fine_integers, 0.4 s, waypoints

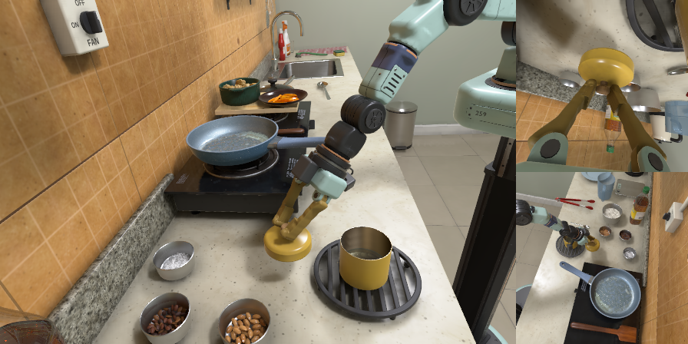R 542 -130 958, 62 -17 -77, 26 96 0, 19. Camera 796 213 1310, -46 -74 -49, -82 57 -10
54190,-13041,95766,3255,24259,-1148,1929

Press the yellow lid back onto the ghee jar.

49287,-7115,100556,2031,24412,-694,0
